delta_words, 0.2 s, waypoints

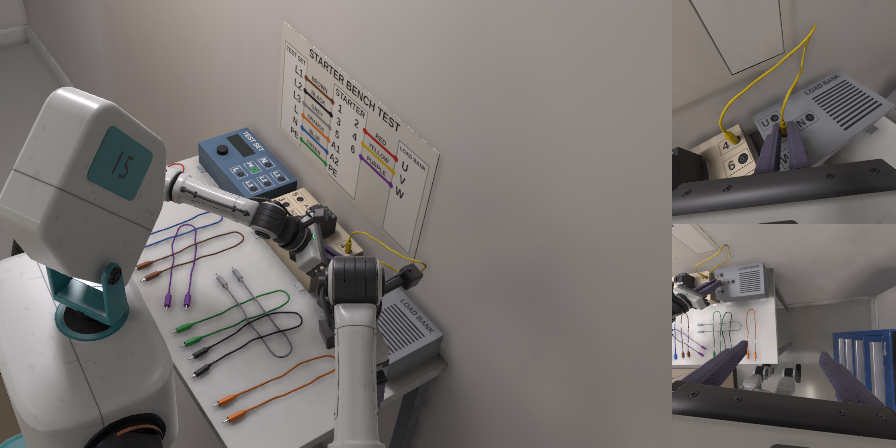R 114 904 668, 11 96 26, 39 20 -90, 128. L 156 1208 1135, 74 66 12, 16 0 -99, 11. Base. Camera 1309, 7 68 73, 100 -10 0

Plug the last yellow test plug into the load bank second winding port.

R right 1 down 1 away 1 tipaway 0 L left 4 down 24 away 1 tipnear 1 ccw 1 tipleft 2 close 11 B500500500
